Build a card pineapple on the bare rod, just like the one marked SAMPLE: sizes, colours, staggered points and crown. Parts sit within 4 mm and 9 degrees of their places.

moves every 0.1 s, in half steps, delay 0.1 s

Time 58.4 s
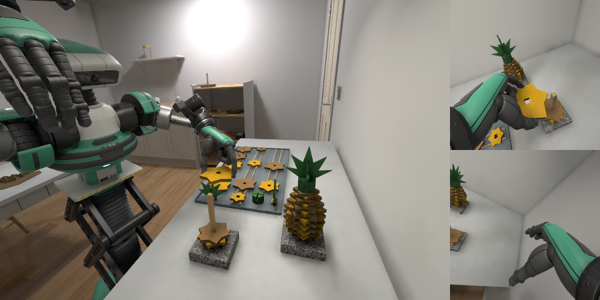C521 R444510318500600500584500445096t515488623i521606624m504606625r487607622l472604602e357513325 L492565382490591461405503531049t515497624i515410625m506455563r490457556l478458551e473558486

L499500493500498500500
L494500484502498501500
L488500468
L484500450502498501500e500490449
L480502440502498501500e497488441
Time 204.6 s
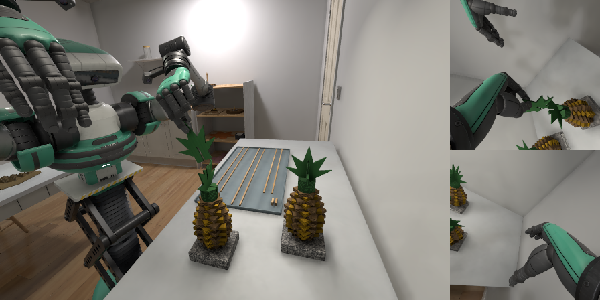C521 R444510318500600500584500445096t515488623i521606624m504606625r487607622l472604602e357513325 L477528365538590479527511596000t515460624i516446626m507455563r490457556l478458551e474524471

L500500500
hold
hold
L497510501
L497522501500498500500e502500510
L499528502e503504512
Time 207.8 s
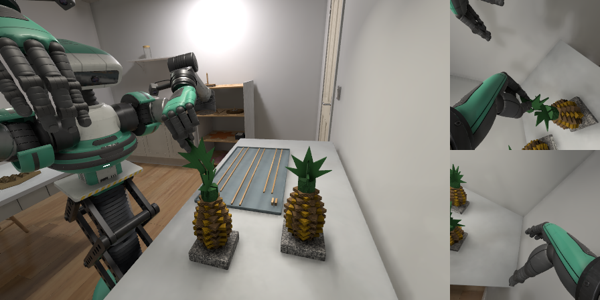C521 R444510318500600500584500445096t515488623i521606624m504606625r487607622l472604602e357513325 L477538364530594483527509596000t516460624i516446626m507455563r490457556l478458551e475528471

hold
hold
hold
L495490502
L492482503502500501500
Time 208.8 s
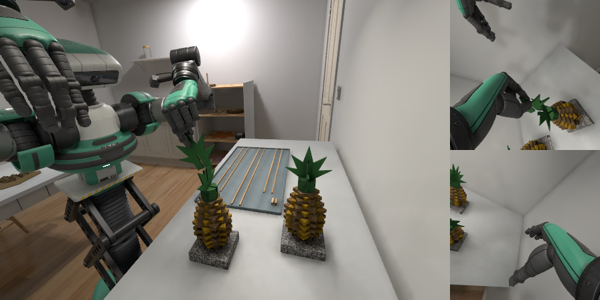C521 R444510318500600500584500445096t515488623i521606624m504606625r487607622l472604602e357513325 L478534365522596485527508596000t516460624i516446626m507455563r490457556l478458551e474526468

L504492500505502513500
hold
hold
L502500501t500490497i502512495
hold
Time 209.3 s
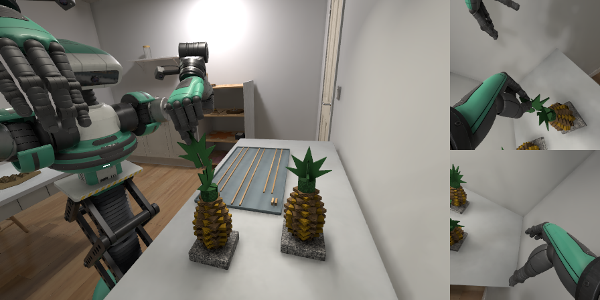C521 R444510318500600500584500445096t515488623i521606624m504606625r487607622l472604602e357513325 L478533365515598488527508596000t516460624i516446626m507455563r490457556l478458551e473526466

hold
L497500501499498497500
L495502502496498494500
L495504502494498489500
L495506502493500488500
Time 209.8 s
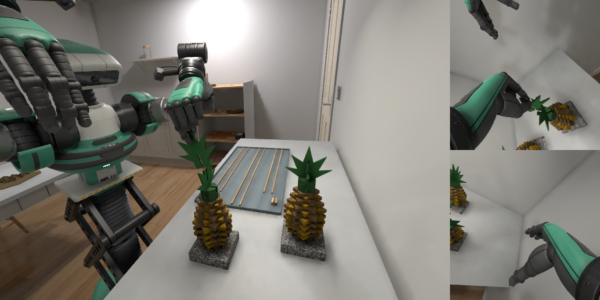C521 R444510318500600500584500445096t515488623i521606624m504606625r487607622l472604602e357513325 L478534365518598487526508596000t515461624i516447625m507455563r490457556l478458551e474526468

L496508503493500490500
L499510502e503500512
L499514502499500497500
L500514500
L499512502
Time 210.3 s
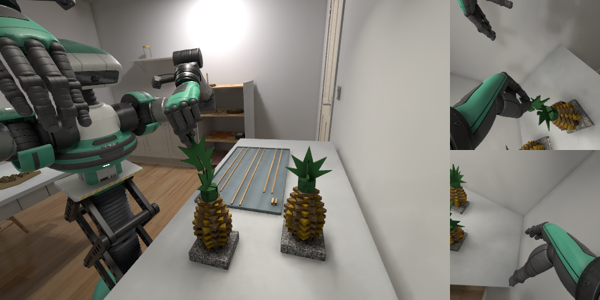C521 R444510318500600500584500445096t515488623i521606624m504606625r487607622l472604602e357513325 L478536365524596483527510596000t515461624i516447625m507455563r490457556l478458551e474527471

hold
hold
L498500499
hold
hold
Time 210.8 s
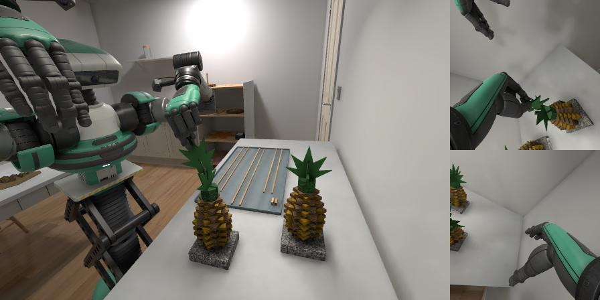C521 R444510318500600500584500445096t515488623i521606624m504606625r487607622l472604602e357513325 L478537365524596483527510596000t515461624i516447625m507455563r490457556l478458551e475528471

hold
L500498500
hold
hold
hold
L498504499502498501500
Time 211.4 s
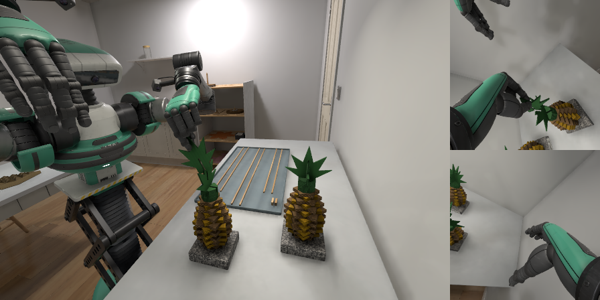C521 R444510318500600500584500445096t515488623i521606624m504606625r487607622l472604602e357513325 L478537365524596483527510596000t515461624i516447625m507455563r490457556l478458551e474528471

L498508499504496502500
L500510500505494503500
L502512501505494503500
hold
hold
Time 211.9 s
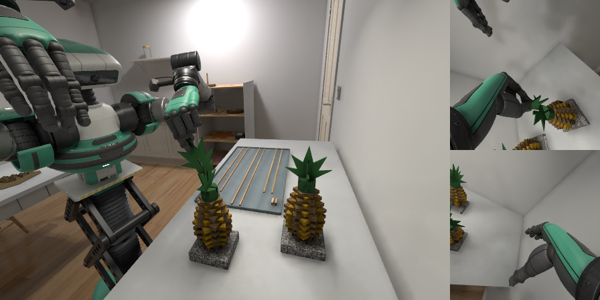C521 R444510318500600500584500445096t515488623i521606624m504606625r487607622l472604602e357513325 L477538365523597487523508597000t515461624i516447625m507455563r490457556l478458551e474527470

L505508498502500501500
hold
hold
hold
L507512499505498504500
L508514497509498509500
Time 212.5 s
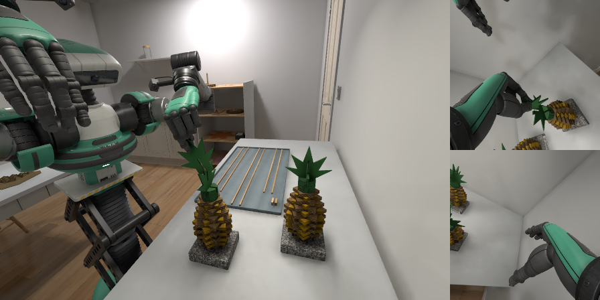C521 R444510318500600500584500445096t515488623i521606624m504606625r487607622l472604602e357513325 L477538365522597487523507597000t515461624i516447625m507455563r490457556l478458551e474527469

L509516495513500510500i502510496
L509512495514500509500t503488496
L505506498508500506500
hold
hold
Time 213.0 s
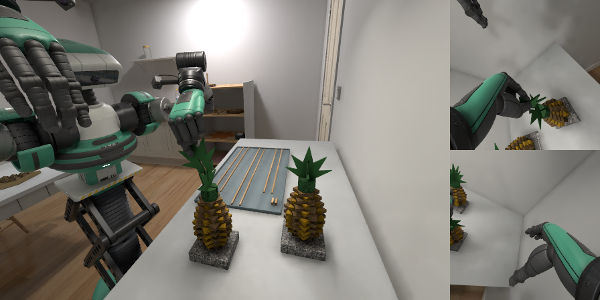C521 R444510318500600500584500445096t515488623i521606624m504606625r487607622l472604602e357513325 L478541364515599496523501597000t515461625i517447625m507455563r490457556l478458551e473527465

hold
L500500500
L498496499
L498490499
L500486500
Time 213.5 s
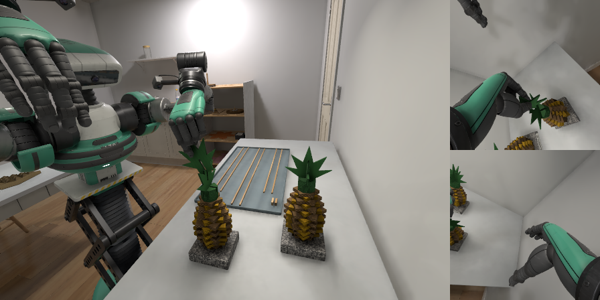C521 R444510318500600500584500445096t515488623i521606624m504606625r487607622l472604602e357513325 L478541364515599496523501597000t515461625i517447625m507455563r490457556l478458551e473526465

L503486499
L507488499
L511490496
L508492497t502487496i501509497
L504496497
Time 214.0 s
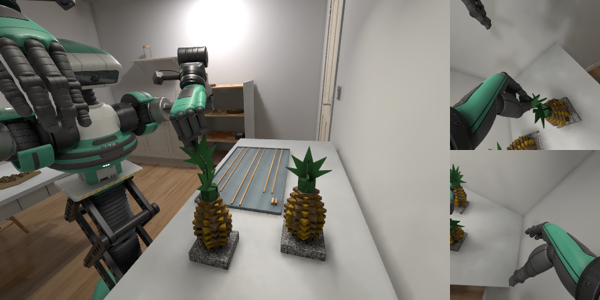C521 R444510318500600500584500445096t515488623i521606624m504606625r487607622l472604602e357513325 L480538364515599496523501597000t515461625i517447625m507455563r490457556l478458551e472525464

L502498501
hold
hold
L499498502499500502500
L499498502496498503500
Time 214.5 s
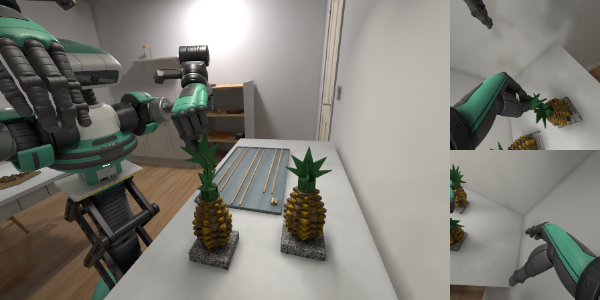C521 R444510318500600500584500445096t515488623i521606624m504606625r487607622l472604602e357513325 L480538364515599496523501597000t515460624i516446626m507455563r490457556l478458551e472525464

L501500503496498505500
L501500503496500505500
L499500502497500505500
L499500502496500505500
L500500500496500505500
